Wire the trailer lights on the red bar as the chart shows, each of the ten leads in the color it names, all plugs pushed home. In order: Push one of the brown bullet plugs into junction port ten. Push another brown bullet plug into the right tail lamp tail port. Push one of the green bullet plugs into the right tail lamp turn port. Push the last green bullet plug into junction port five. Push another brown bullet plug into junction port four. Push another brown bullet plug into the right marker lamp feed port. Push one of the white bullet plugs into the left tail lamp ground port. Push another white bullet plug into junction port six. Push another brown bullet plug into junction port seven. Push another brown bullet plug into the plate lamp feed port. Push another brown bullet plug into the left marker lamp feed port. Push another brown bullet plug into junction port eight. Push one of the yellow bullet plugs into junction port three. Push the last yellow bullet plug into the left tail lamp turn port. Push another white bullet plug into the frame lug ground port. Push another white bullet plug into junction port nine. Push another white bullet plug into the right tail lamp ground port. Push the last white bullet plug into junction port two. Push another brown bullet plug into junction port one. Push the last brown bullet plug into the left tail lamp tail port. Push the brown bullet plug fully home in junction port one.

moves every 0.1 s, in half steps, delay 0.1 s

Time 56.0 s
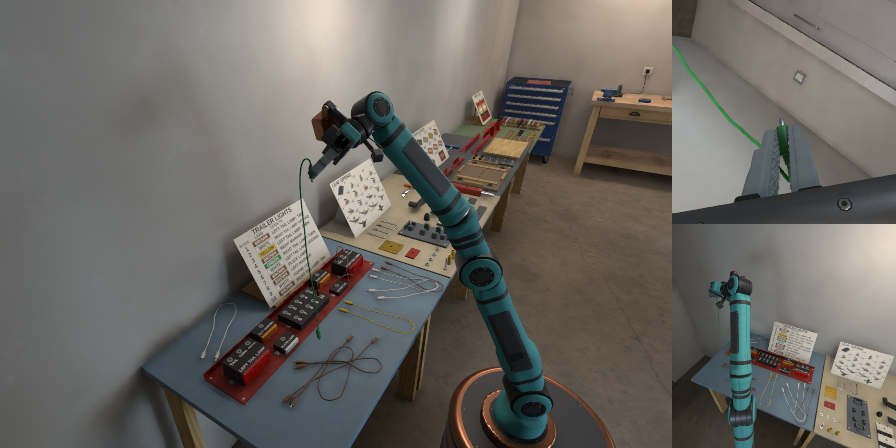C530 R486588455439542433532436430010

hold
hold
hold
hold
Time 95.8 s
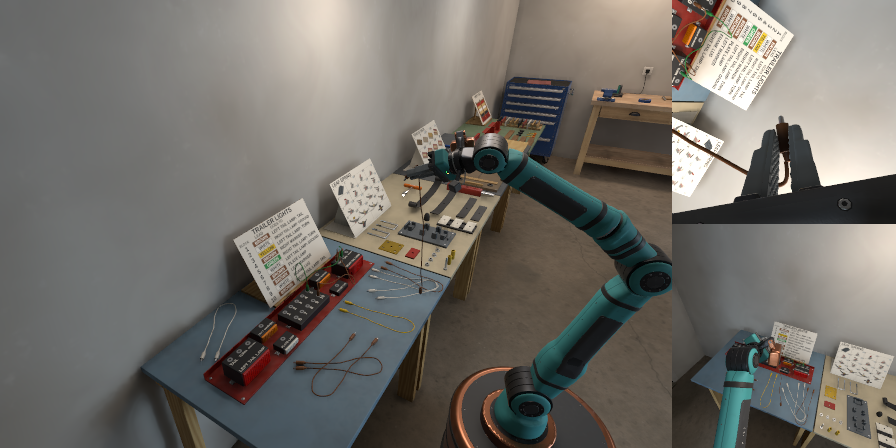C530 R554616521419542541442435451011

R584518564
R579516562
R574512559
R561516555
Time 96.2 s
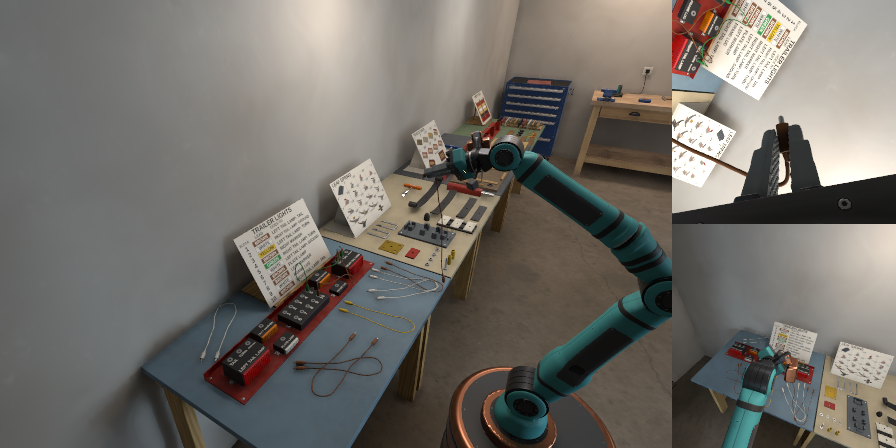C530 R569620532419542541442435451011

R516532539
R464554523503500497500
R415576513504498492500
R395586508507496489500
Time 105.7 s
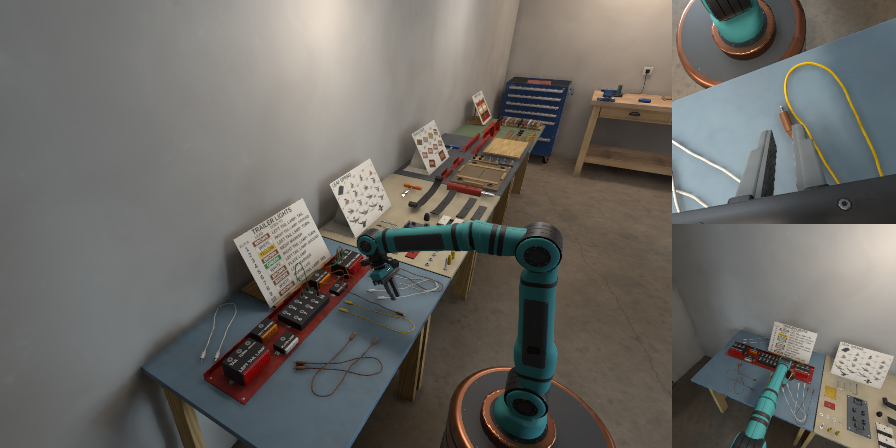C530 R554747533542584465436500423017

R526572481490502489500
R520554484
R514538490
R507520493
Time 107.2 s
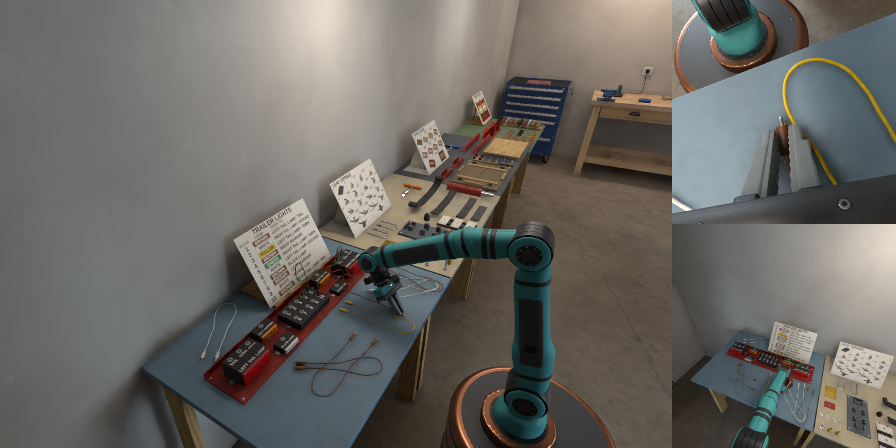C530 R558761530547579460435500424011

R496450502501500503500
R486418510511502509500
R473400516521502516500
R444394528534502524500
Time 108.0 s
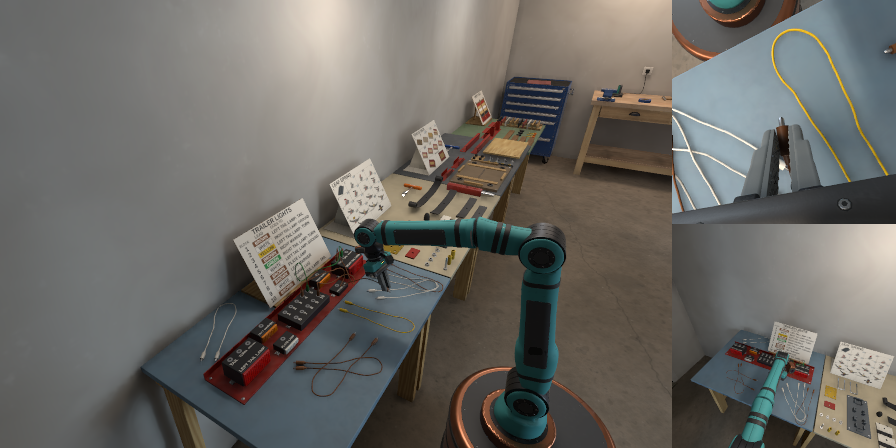C530 R541737539528595485432509427011

R371480561557506551500
R371482561558506553500
R373482566561506552500
R371484562556506556500
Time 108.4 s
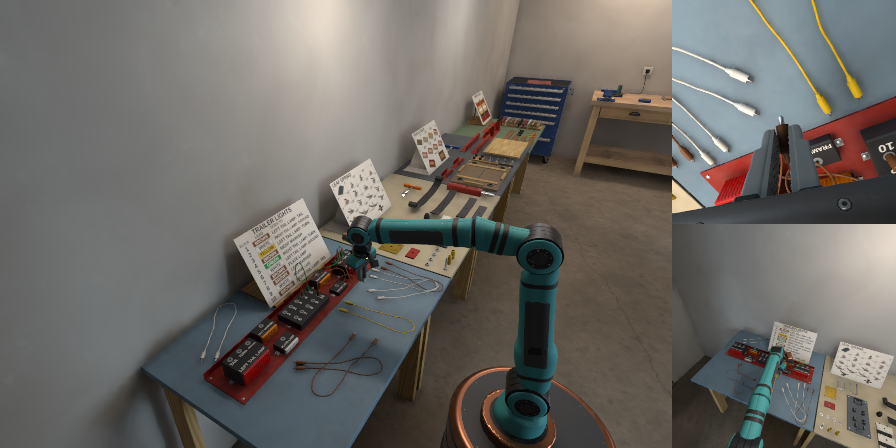C530 R518734550499598519426512433011

R370488563554504556500
R370500567551504554500
R376516569547502552500
R397544567540502544500
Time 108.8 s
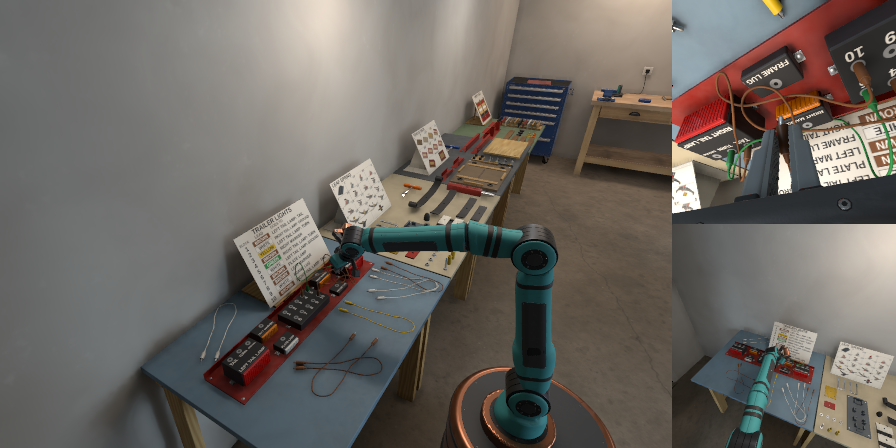C530 R495732562471582549421508440011

R422566563533500538500
R444568557524498527500
R456558553513498518500
R467536545508500509500
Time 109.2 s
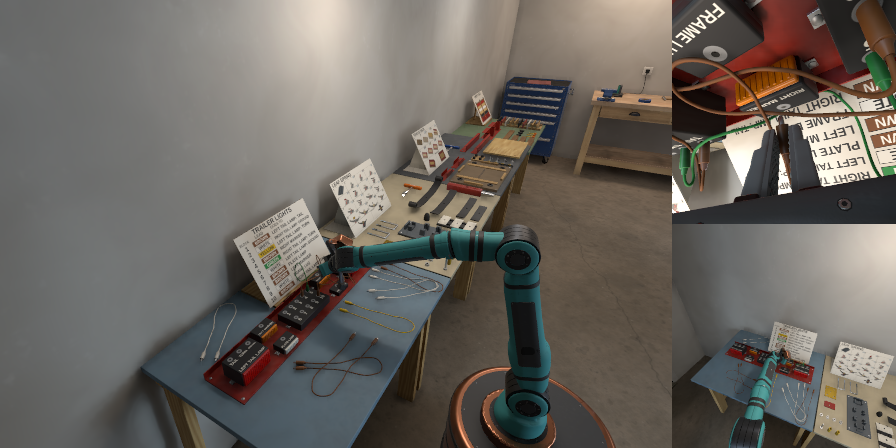C530 R481742574456564563420502441011

R476518537
R487504522501500502500
R495498510
hold
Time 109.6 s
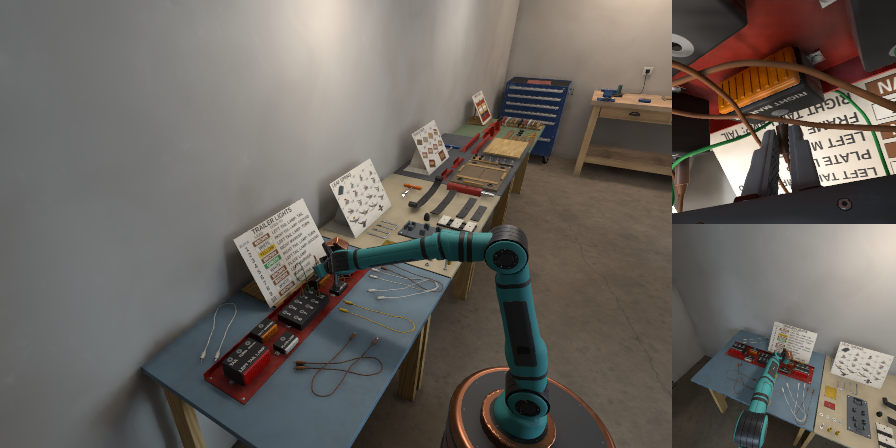C530 R476746580454562564419501441011

hold
hold
R502498499500502503500
R502500499498504504500
R502504499498504504500
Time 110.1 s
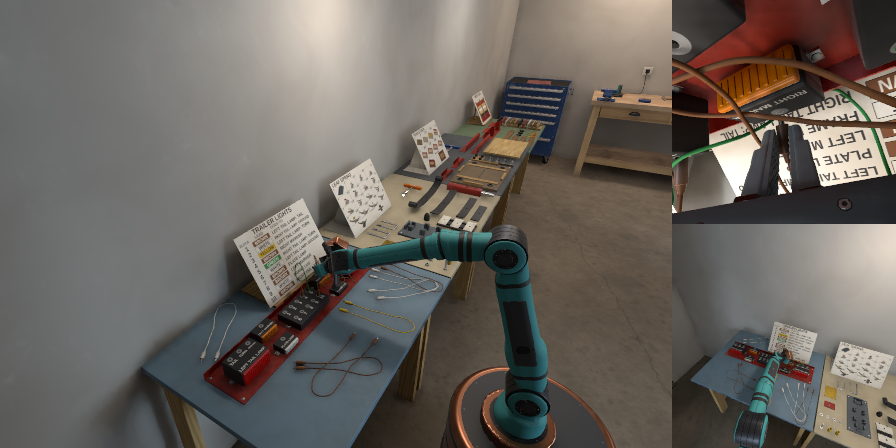C530 R476746580454562564419500441011

R502506499
R502510499
R503512497
R503516497
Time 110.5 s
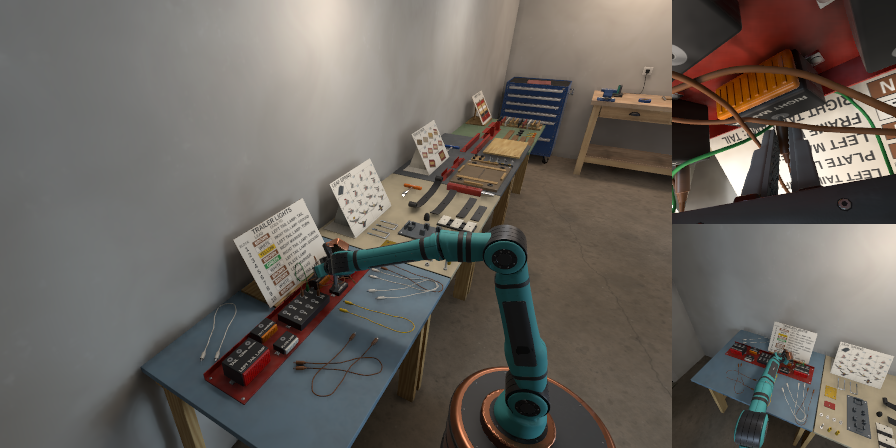C530 R476748580454561564418499442011

R503520497
R503520497
R503522497
hold
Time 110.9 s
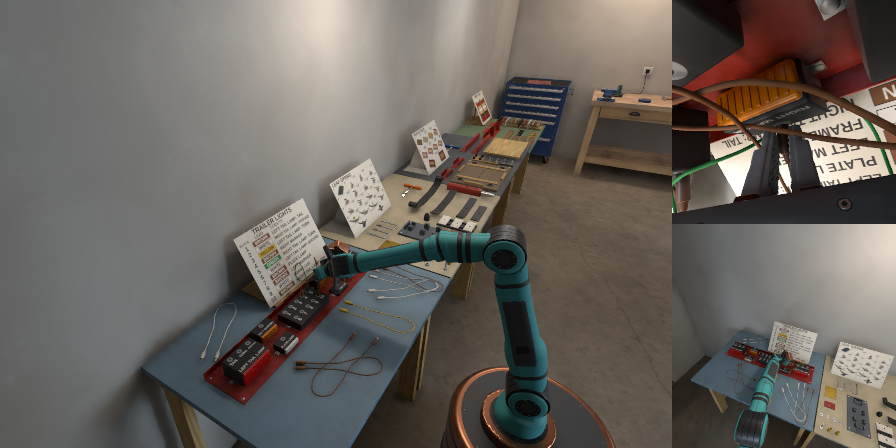C530 R476750580453560565418499442011

R502512499
R502504499
R502498499
R502496499496500498500
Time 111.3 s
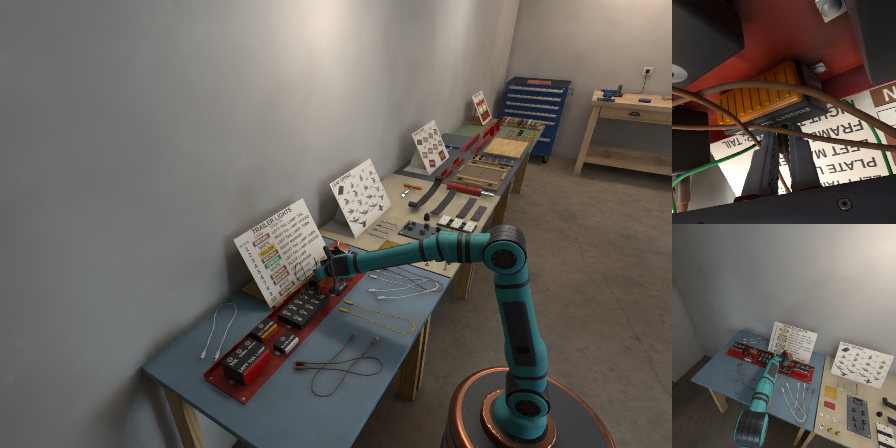C530 R476750580454561565418499442011

hold
hold
hold
R503496497500500500510
R503496497500500500509
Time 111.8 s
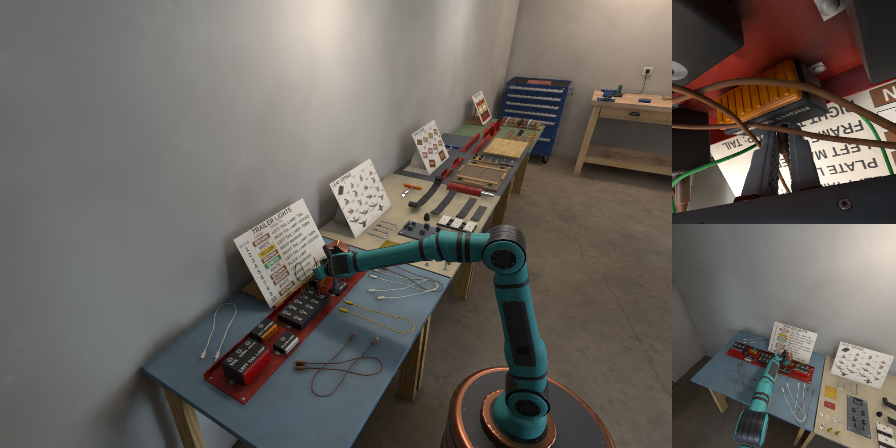C530 R476750580454562564418499442011

hold
hold
R506490492
R516478478
R527460464497500500500
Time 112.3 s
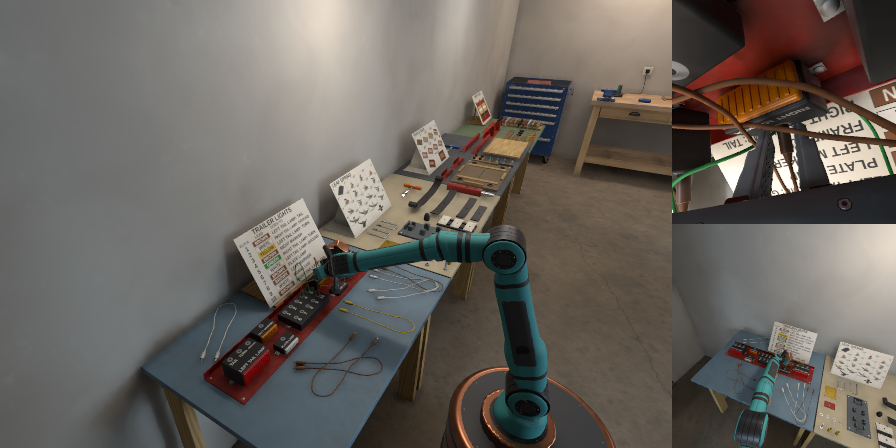C530 R476750580454562564418499442020

R538442449493500495500
R541434449483502486503
R536432453469500476500
R529434460458500470500
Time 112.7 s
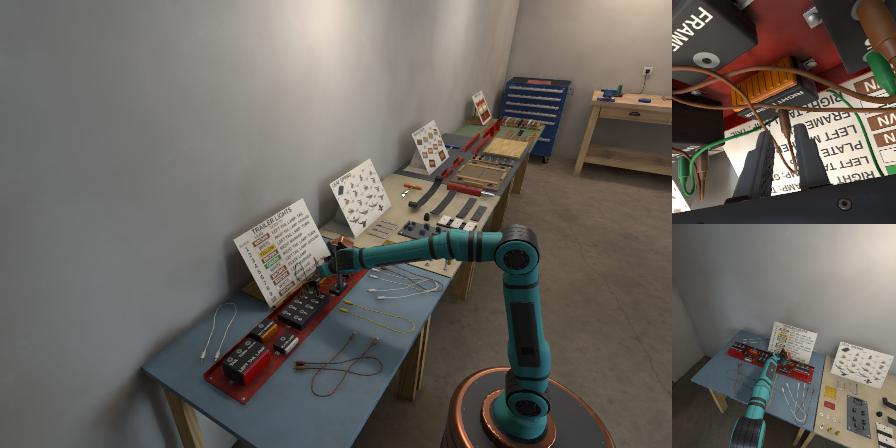C530 R482741572456565562418499443023

R521434466453500466500
R517432471454500468500
R513436477459498473500
R511442485468498479500
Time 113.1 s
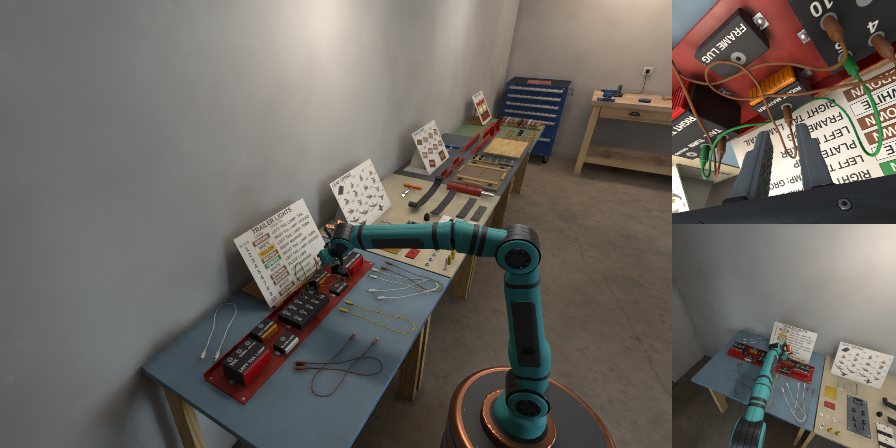C530 R486730566471586542418500443023

R508460490
R504480495492500493500
hold
hold
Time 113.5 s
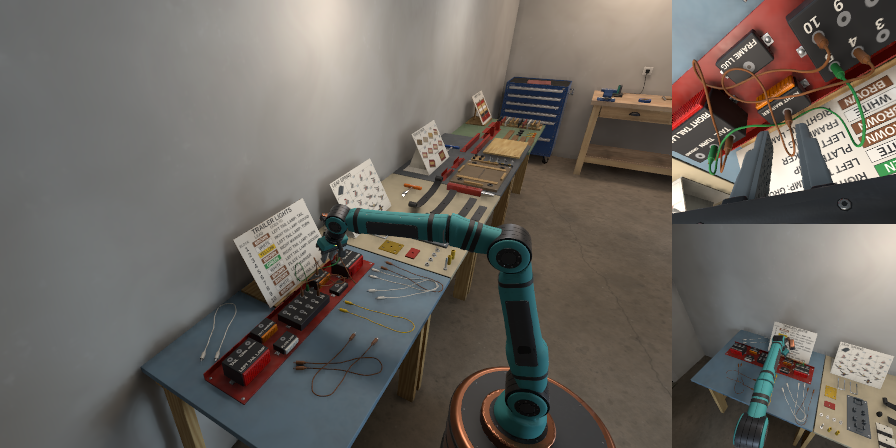C530 R487723564479593529418499443023

hold
hold
hold
B502502500
B509508500
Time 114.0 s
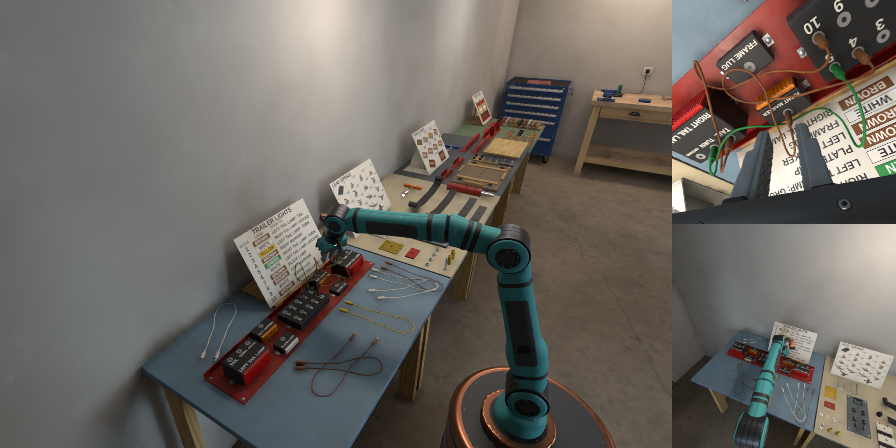C530 R487723564479594529418499443023

B518518500
B528527500
B535535500
B541540500
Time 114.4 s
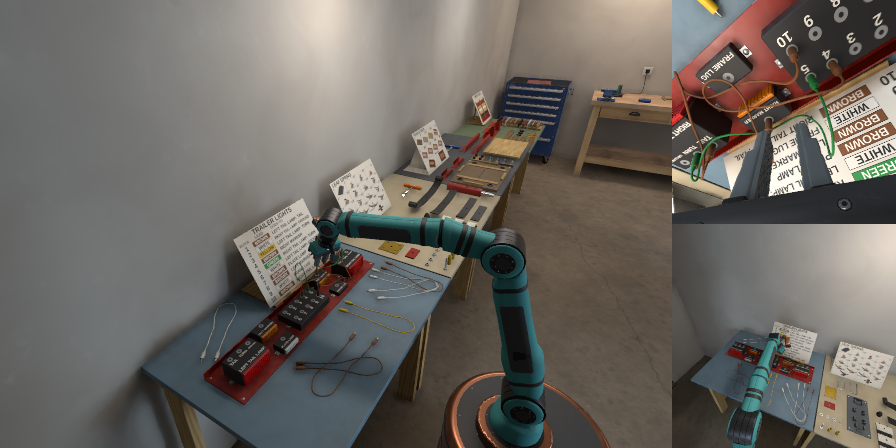C530 R479723555479593529418499443023

B545544500
B547546500
B546545500
B543542500
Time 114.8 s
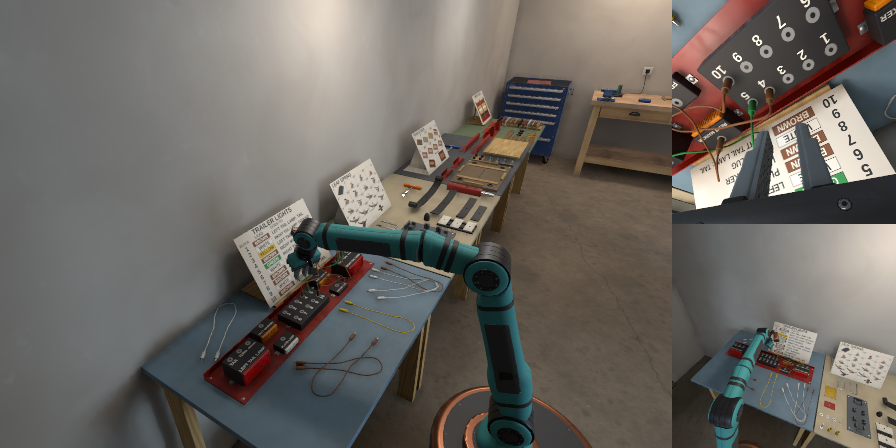C530 R461723536479593529418499443023

B538537500
B531531500
B522522500
B512513500
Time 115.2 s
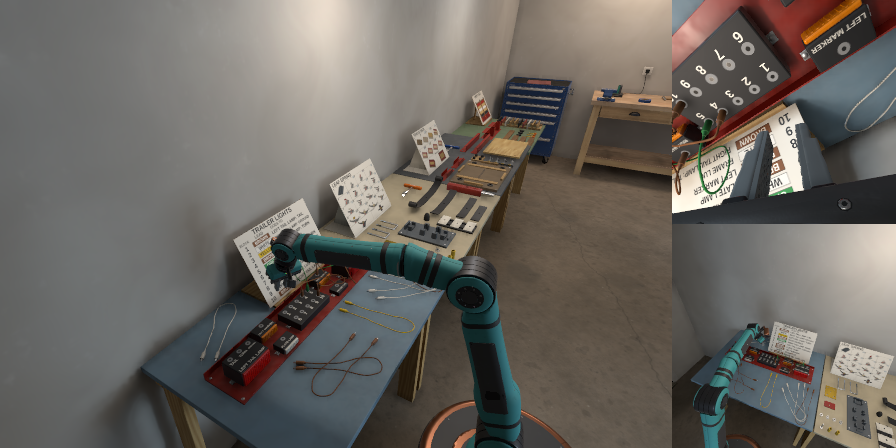C530 R447723521479593529418499443023

hold
hold
hold
hold
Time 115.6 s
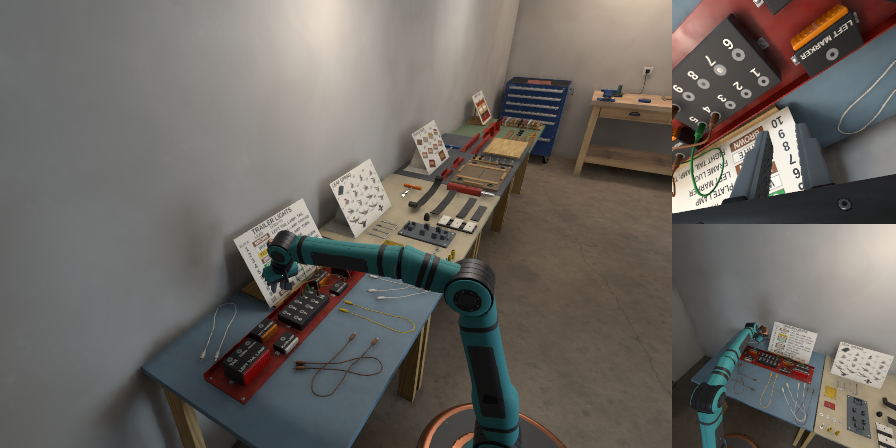C530 R446722519479593529418499443023

hold
hold
hold
R487498484491504500500
R470498468481508498500
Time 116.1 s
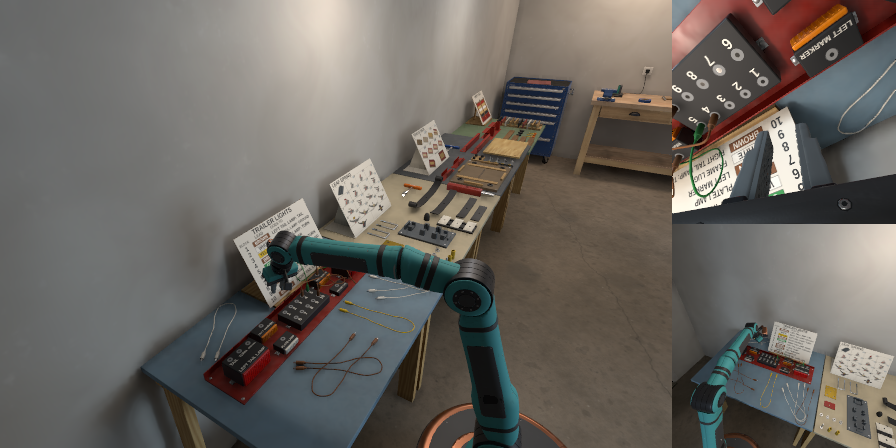C530 R445723519479594529418499443023

R446502453467516496500
R431504446458524493500
R410512444453536491500
R393518445453546487500
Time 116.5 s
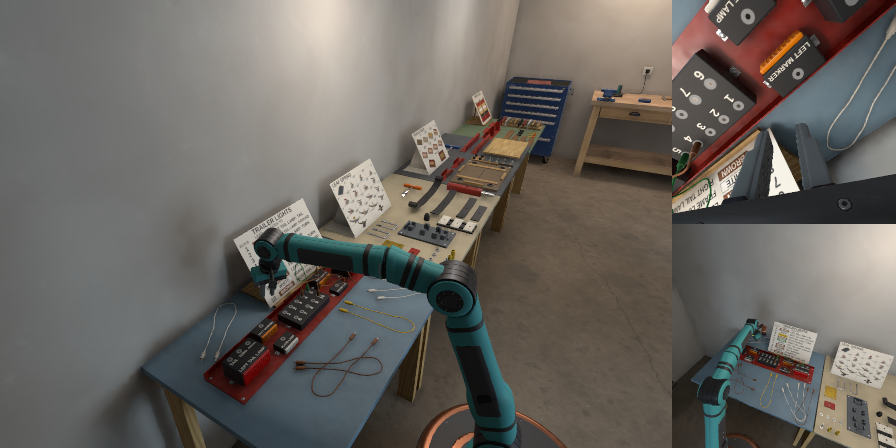C530 R436724511484598512412491453023

R381526450454554489500
R377534457457556490500
R382540462450554494500
R389542464442550497500
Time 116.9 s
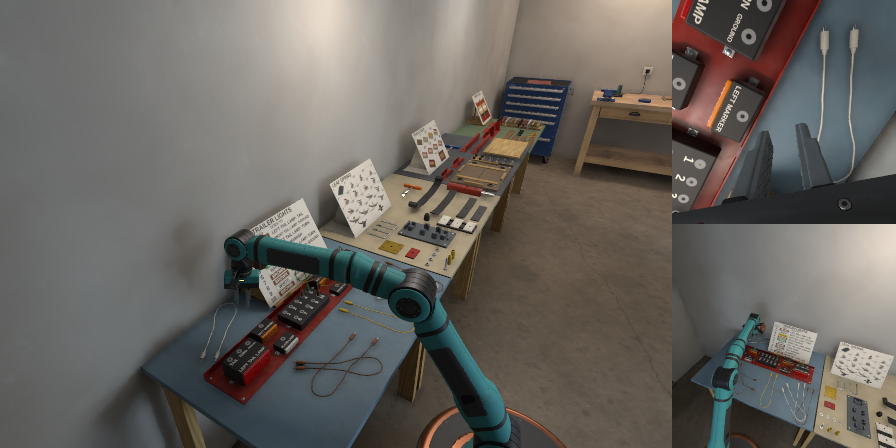C530 R414729503490599489402489487023

R404542465434542499500
R418540469430534499500
R432536470433526497500
R444532474442518497500
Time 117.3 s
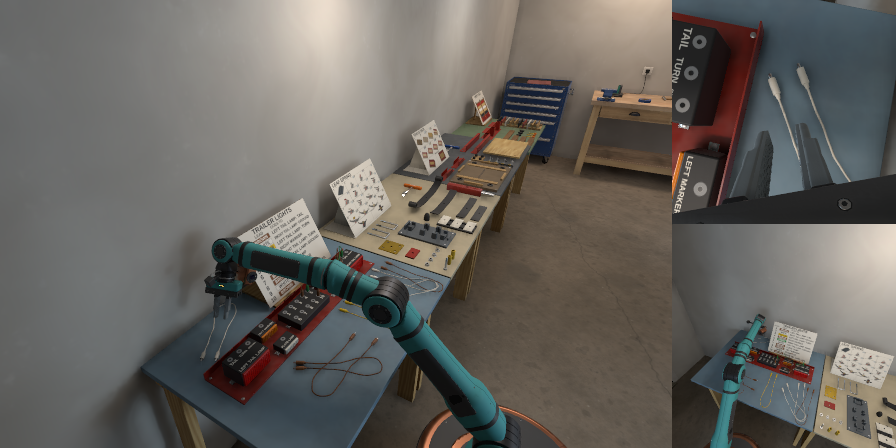C530 R397737497485588455402492516023

R455526479453512497500
R463520481466508499500
R478512487480504498500
hold
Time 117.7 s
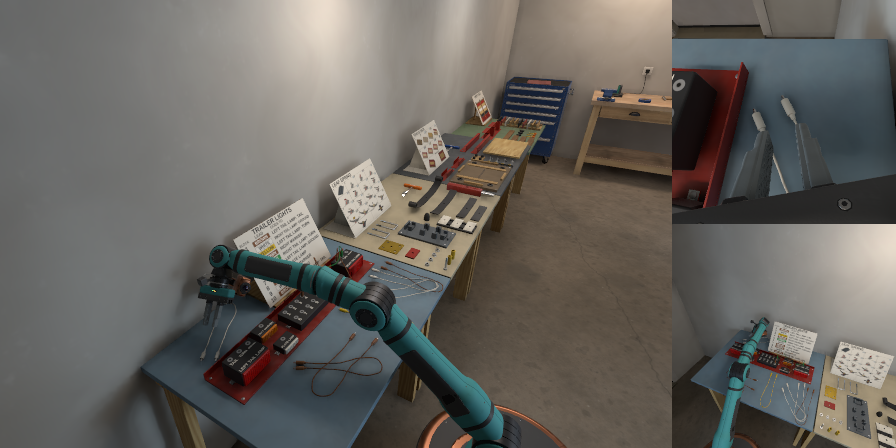C530 R389742494483573434403499525023

hold
hold
hold
hold
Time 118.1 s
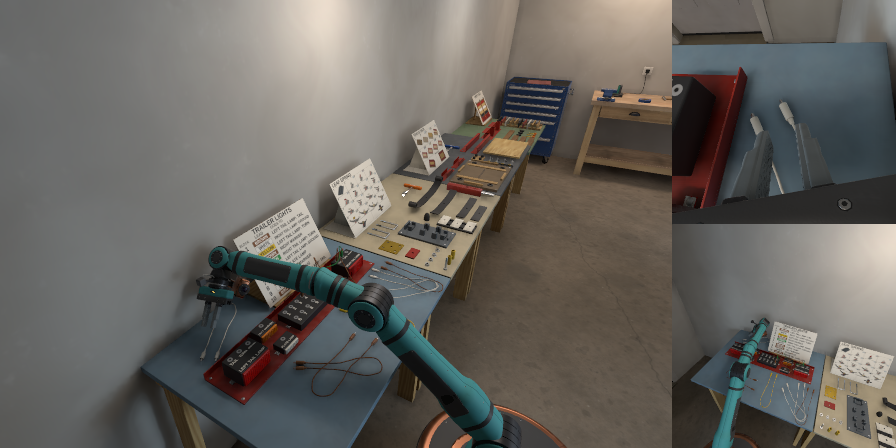C530 R388742493483572433403500525023

hold
hold
R503498496
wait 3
R497512483500498500503
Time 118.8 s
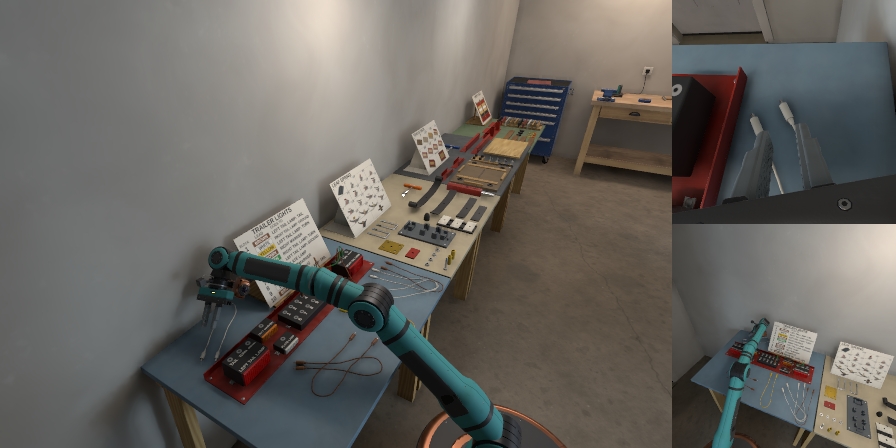C530 R388743493483572433403500525023

R493530467500496500505
R488552450500490500500
R485562442500486500500
R486566444500488500500
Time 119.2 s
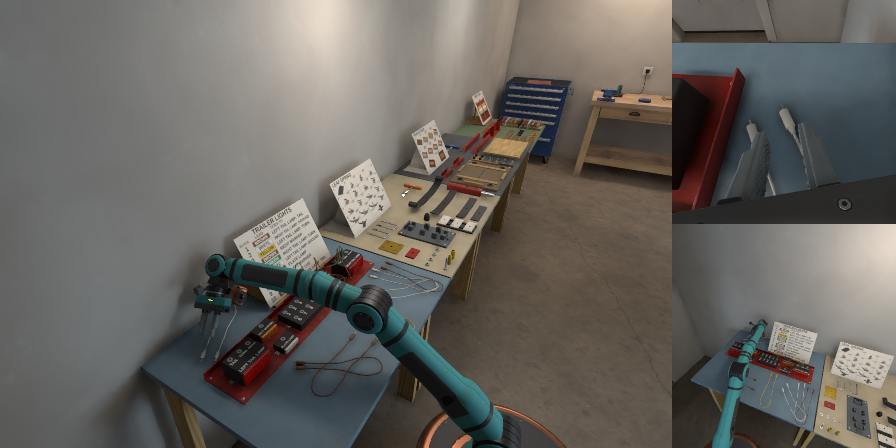C530 R387749487486572432402500521028

R490560452500492500500
R495546465
R498532477501498502500
R500518489
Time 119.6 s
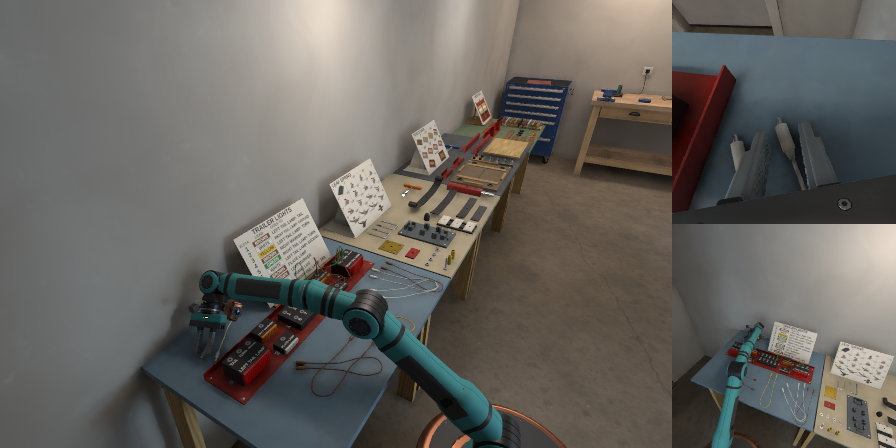C530 R384760480489572431401500516028

R502506495
R502498499500500500500
R502498499500500500472
hold
hold
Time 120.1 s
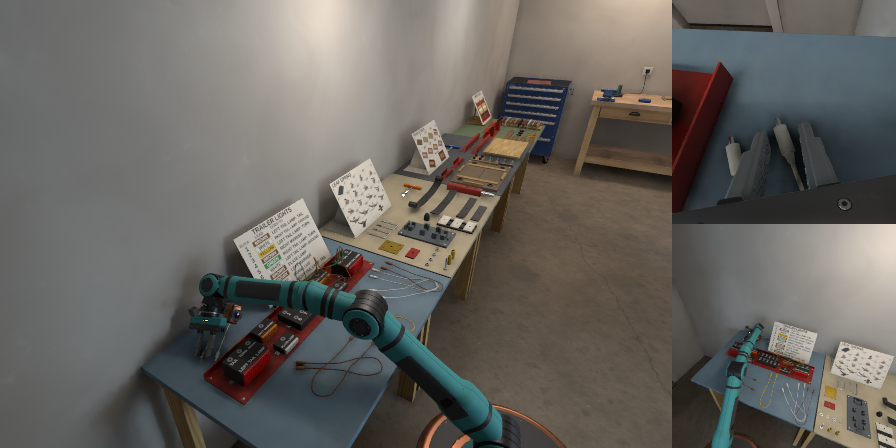C530 R384761479489572431401500516020

hold
hold
hold
R502476499
R503454503503500501500
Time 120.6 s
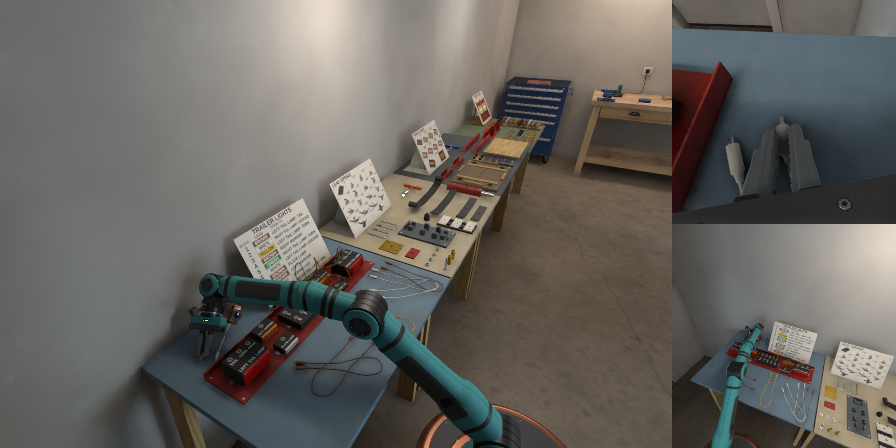C530 R384761479489572431401500516011

R507424506517496510500
R512410508534490517500
R523400502553484524500
R538402500567478524500
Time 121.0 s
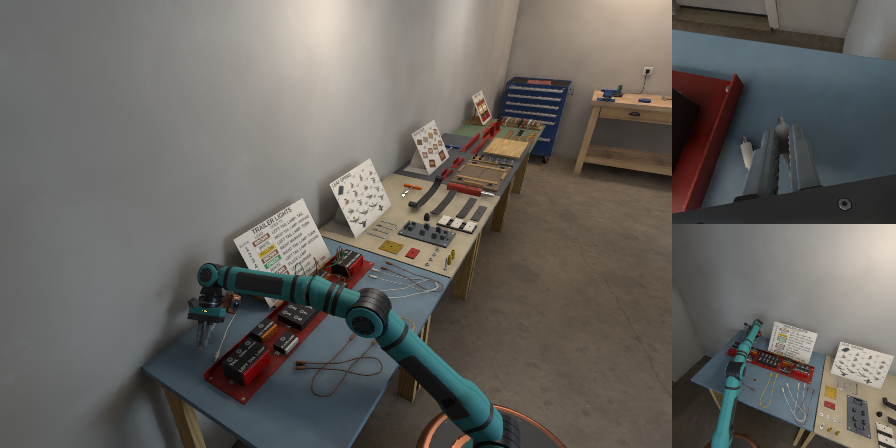C530 R385749480486579440401492512011

R560410495573468524500
R581420489573460519500
R600438481567452515500
R614454476560448514500
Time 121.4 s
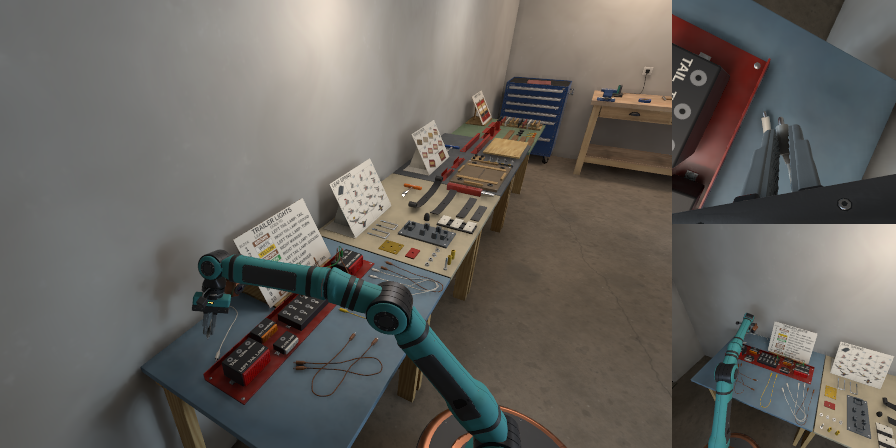C530 R396734479483595474403478485011

R623466473551444518500
R627472471546442524500
R622476473546446529500
R613480474550454534500
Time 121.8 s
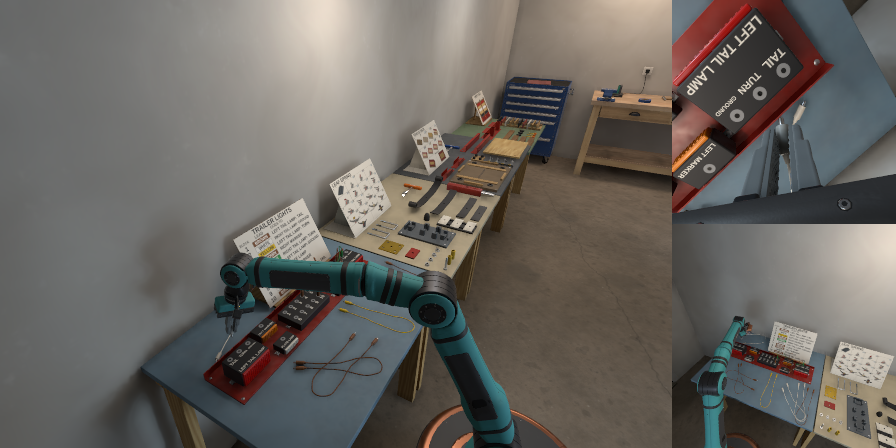C530 R417728475475597498418478447011

R598498479554462538500
R584518490561468541500
R548542503563474538500
R503556516560480534500
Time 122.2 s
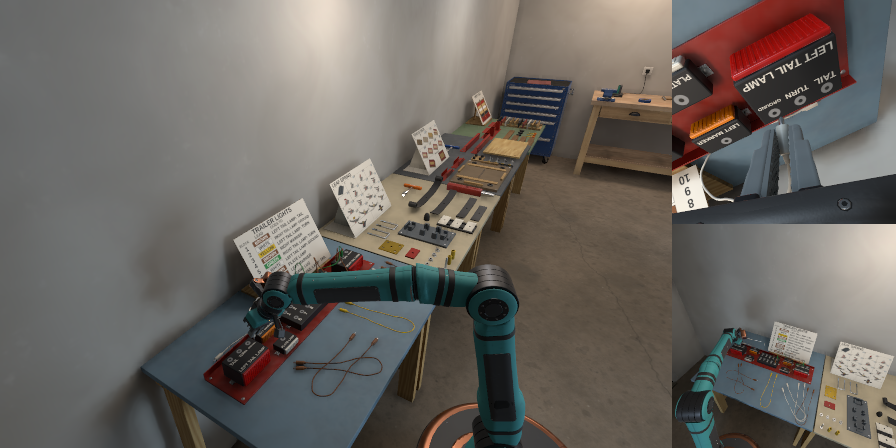C530 R434729472452585521438484423011

R467558523544486523500
R451550528528492514500
R455530527514496506500
R463512523
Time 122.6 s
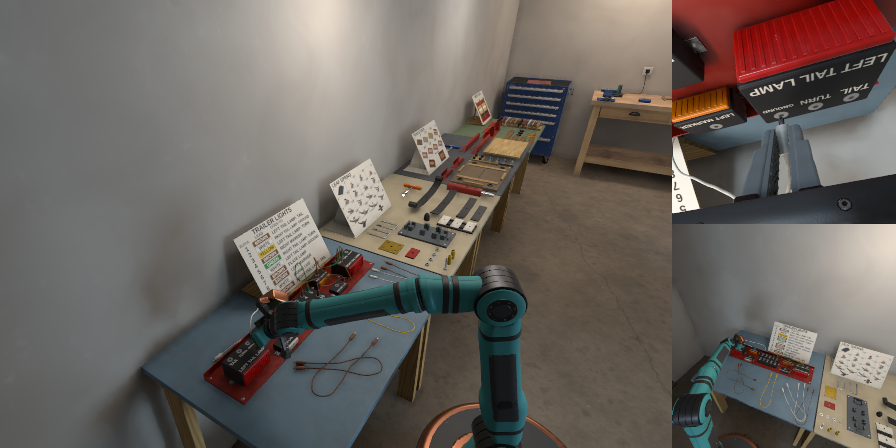C530 R429739476439570537446497416011

R477502515
hold
R499496502
hold
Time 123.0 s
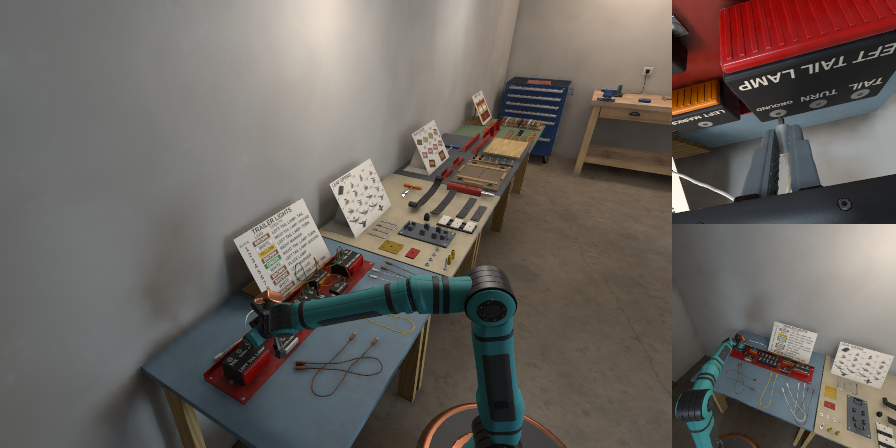C530 R425740479438569538447499415011

hold
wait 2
R500500500502498499500
R501504502
R501506502501498497500
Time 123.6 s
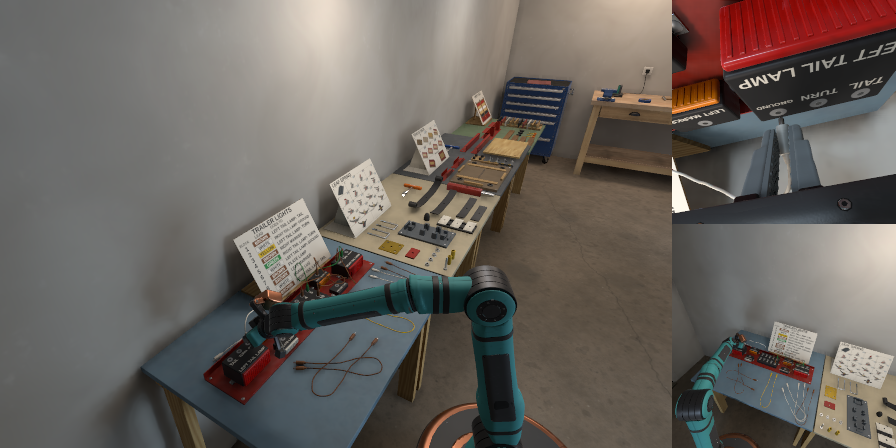C530 R425740479438569538447499415011

R502508501
R502510499
R502512499
R501516497
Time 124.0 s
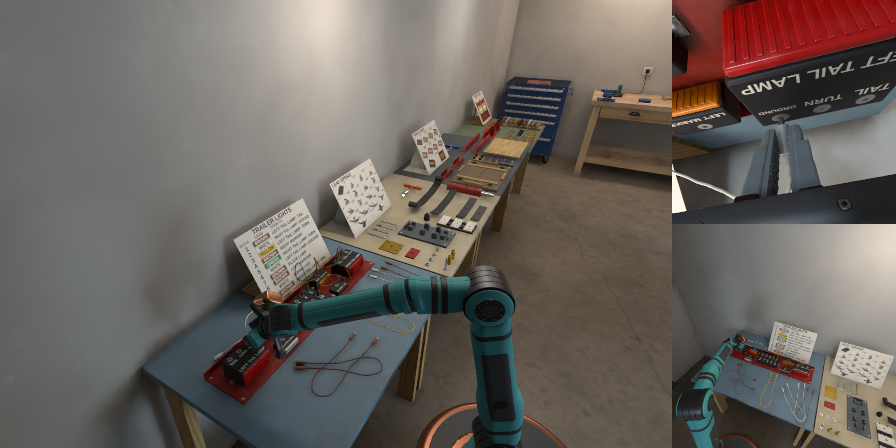C530 R424742480439569538448500415011

R501520497
R501522497
R501522497499500498500
hold
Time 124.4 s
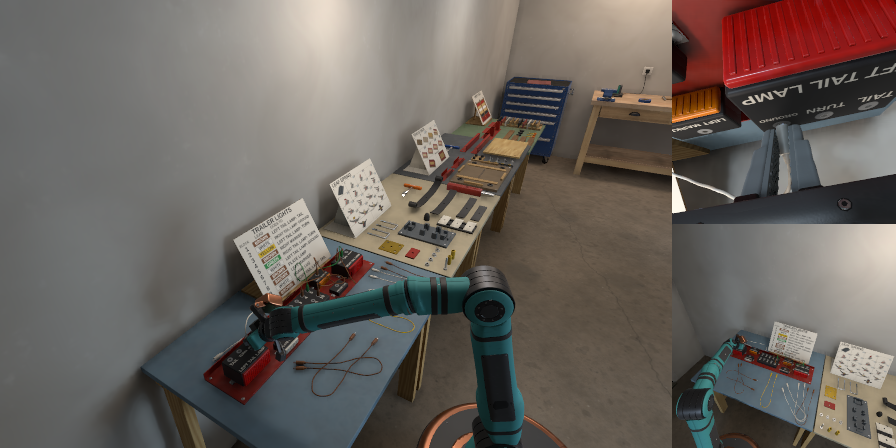C530 R425744480438569538447500415011

hold
R501506497
R501498497
R502496499
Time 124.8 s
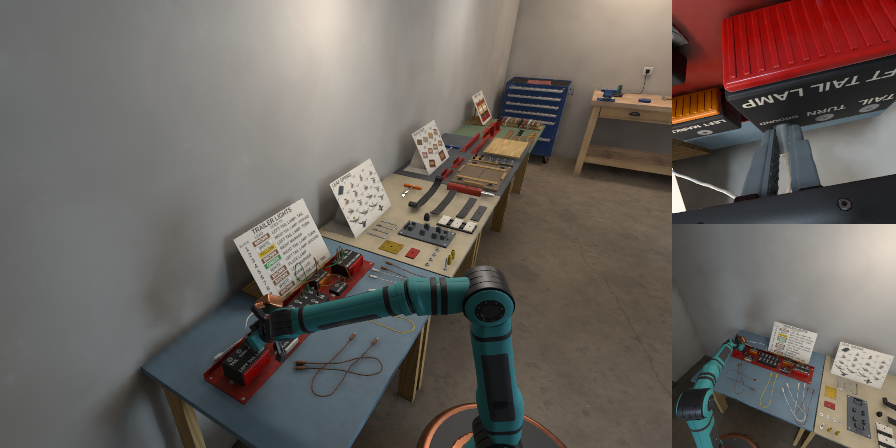C530 R425744480438568539447500415011

hold
hold
hold
hold
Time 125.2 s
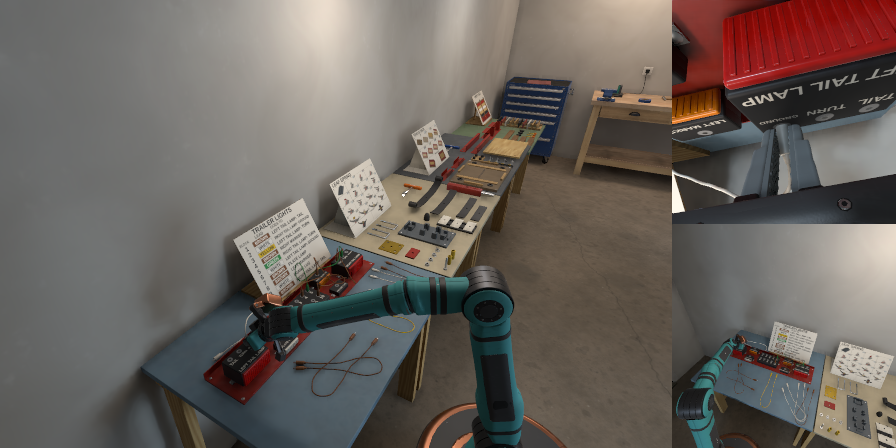C530 R425744480439569538448500415011

R501496497500500500510
R501496497500500500509
hold
R509486495
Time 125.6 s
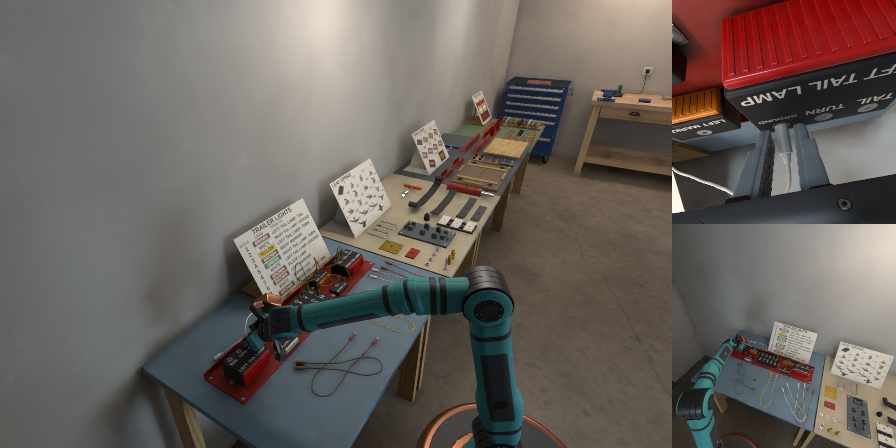C530 R424744479439569538448500415020

R520470490
R532446482494502500500
R540430475484504497500
R531422480465512488500
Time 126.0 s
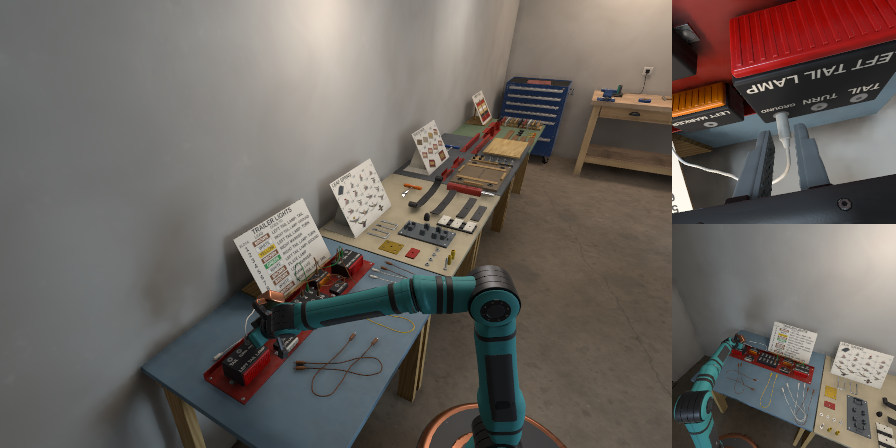C530 R428738477439570537447499415020

R518424489445520475500
R490440503431530465500
R466458515428538460500
R449478527434548460500
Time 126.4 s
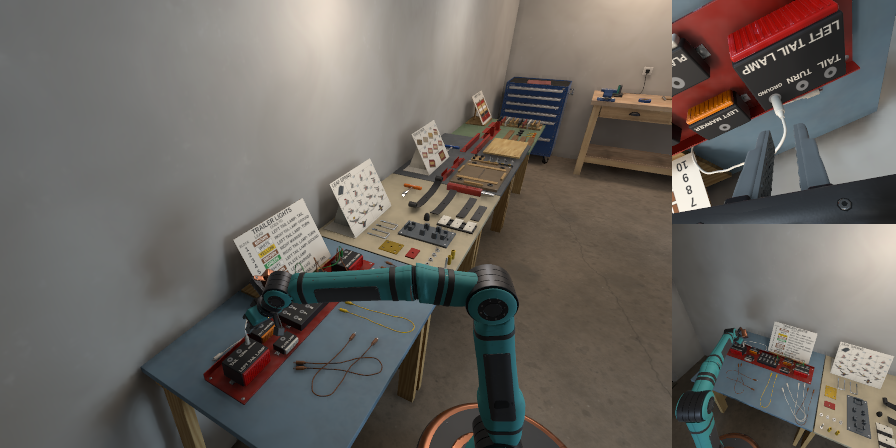C530 R430726476455587518434481427020

R439492534441558462503
R434506538446566469500
R431518540449572478500
R434530538446572485500
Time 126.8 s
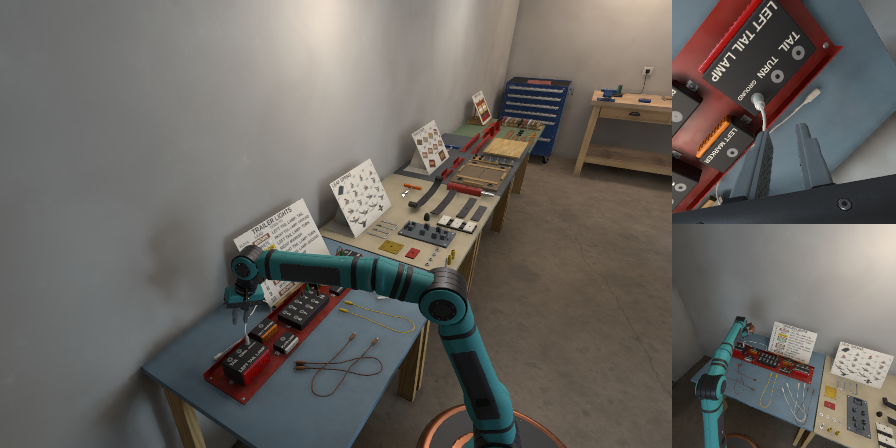C530 R419725482477597496410477463023

R441538534440568490500
R448542529435558492500
R456544525433548491500
R464542520436538489500
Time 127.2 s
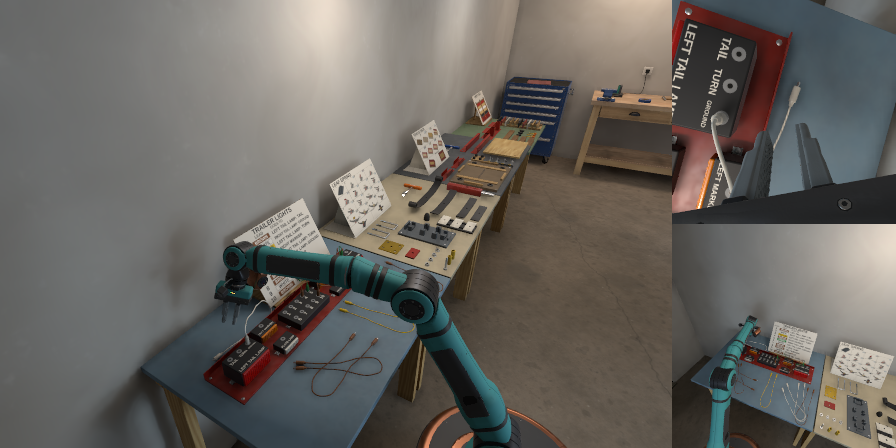C530 R408732488477592470403479510023

R471540515441528488500
R477534511453520487500
R481530510462514487500
R487520506475508490500
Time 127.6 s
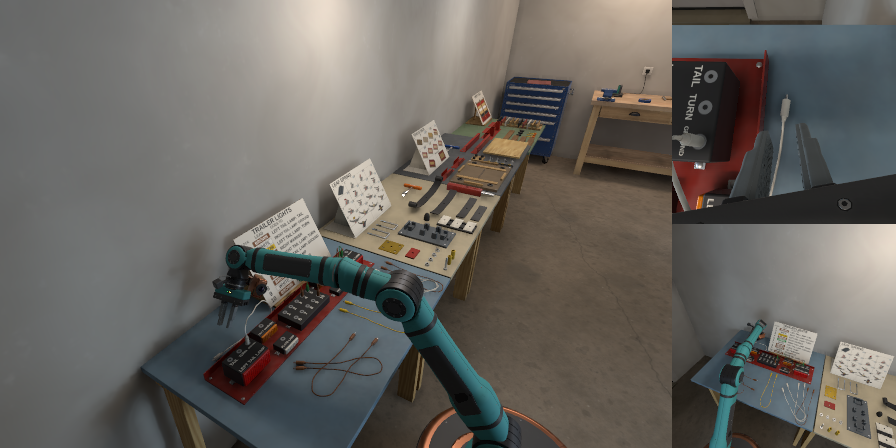C530 R403740491476580444406494532023

hold
hold
hold
hold
R500500497500500500504
